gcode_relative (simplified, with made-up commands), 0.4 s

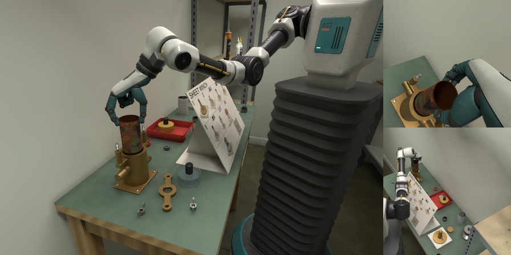R 698 -235 209, 0 0 -100, 87 -50 0, 48, tips 15 15 124, 24 78 125, 6 77 125, -10 41 57, -21 41 52. Base. Camera 906 298 434, -57 -71 -41, -78 63 1

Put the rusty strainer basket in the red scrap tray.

G91 G1 X-10.7 Y-24.8 Z58.7 A0.1 B0.5 C8.1 S32.7
M100 (little) -0.6 1.7 -1.5
